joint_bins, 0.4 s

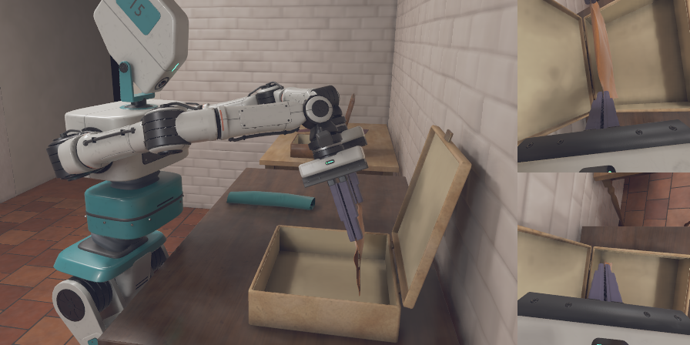R joints 108 12 -105 48 -92 81 118, 703 -178 1035, 40 -19 -90, -91 -16 -37, 2. L joints 106 15 -96 62 -86 72 -34, 663 44 1033, 40 -19 -89, -91 -17 -37, 2. Torso joints 320. Base. Camera 858 -1064 1416, -37 89 -28, 92 38 0

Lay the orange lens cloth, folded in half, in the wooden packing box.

115 139 121 156 118 113 150 8 114 138 119 153 114 110 145 11 128 128 128 128
